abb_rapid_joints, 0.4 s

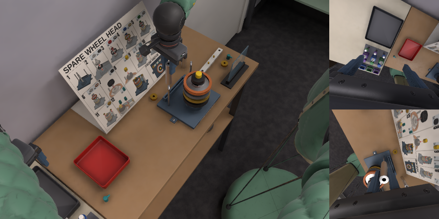R joints 103 24 -105 117 -84 76 16, 611 65 1100, 0 0 -100, 96 -26 0, 21. L joints -30 117 20 101 111 -73 20, 709 593 1185, 0 0 -100, 0 -100 0, 110. Torso joints 775. Camera 298 659 1903, 26 -47 -84, -88 -47 -1
T_ROB_R: MoveAbsJ [103.1,23.6,-105.2,116.9,-84.1,75.6,16.3], vmax, fine, tool0;
T_ROB_R: g_MoveTo 21.4;
T_ROB_L: MoveAbsJ [-30.1,117.2,19.8,100.9,111.0,-73.1,19.6], vmax, fine, tool0;
T_ROB_L: g_MoveTo 110.0;
Set_torso [775.4];

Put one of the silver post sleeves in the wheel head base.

T_ROB_R: MoveAbsJ [102.6,23.6,-105.6,116.9,-84.8,75.3,16.5], vmax, fine, tool0;
T_ROB_R: g_MoveTo 0.0;
